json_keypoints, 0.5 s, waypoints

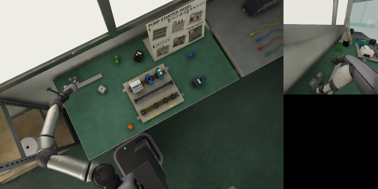R 41 -740 110, -5 -68 -73, -100 8 -1, 71, tips 12 -3 105, 20 81 106, 5 81 105, -8 34 55. Base. Camera -210 -271 1204, -9 -14 -99, -85 53 0
{"arm": {"points": [46.2, -658.3, 198.0, 85.9, -743.7, 110.8, -4.8, -736.6, 110.1], "thumb": [12.4, -2.6, 104.6], "index": [19.7, 80.7, 105.7], "middle": [4.9, 81.2, 105.2], "ring": [-8.3, 34.0, 55.3]}, "base": [0.0, 0.0, 0.000]}

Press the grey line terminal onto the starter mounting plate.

{"arm": {"points": [61.1, -703.2, 158.1, 82.6, -796.6, 72.8, -5.3, -772.8, 73.1], "thumb": [12.6, -2.9, 104.6], "index": [19.7, 80.8, 105.6], "middle": [4.5, 80.8, 104.9], "ring": [-8.4, 34.0, 55.4]}, "base": [0.1, 0.1, 0.000]}
